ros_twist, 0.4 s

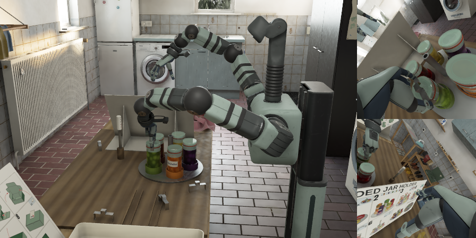R 525 -351 342, 0 0 -100, 90 43 0, 81, tips 13 -10 103, 18 89 104, 3 90 105, -11 90 102. L 523 -3 151, -3 2 -100, -1 100 2, 40, tips 13 -4 105, 13 -76 105, 5 -38 53, -8 -36 47. Base. Camera 277 1408 720, 9 -95 -31, -100 -10 0

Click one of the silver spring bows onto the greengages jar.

right_twist: {linear: {x: 0.000, y: 0.000, z: 0.000}, angular: {x: 0.00, y: 0.00, z: 0.00}}
right_gripper: {position: 0.081}
right_thumb: {thumb_x: 0.000, thumb_y: 0.000, thumb_z: 0.000}
right_index: {index_x: 0.000, index_y: 0.000, index_z: 0.000}
right_middle: {middle_x: 0.000, middle_y: 0.000, middle_z: 0.000}
right_ring: {ring_x: 0.000, ring_y: 0.000, ring_z: 0.000}
left_twist: {linear: {x: 0.003, y: -0.001, z: -0.019}, angular: {x: 0.00, y: 0.00, z: 0.00}}
left_gripper: {position: 0.024}
left_thumb: {thumb_x: 0.000, thumb_y: 0.000, thumb_z: 0.000}
left_index: {index_x: 0.000, index_y: 0.000, index_z: 0.000}
left_middle: {middle_x: 0.000, middle_y: 0.000, middle_z: 0.000}
left_ring: {ring_x: 0.000, ring_y: 0.000, ring_z: 0.000}
cmd_vel: {linear: {x: 0.000, y: 0.000}, angular: {z: 0.000}}
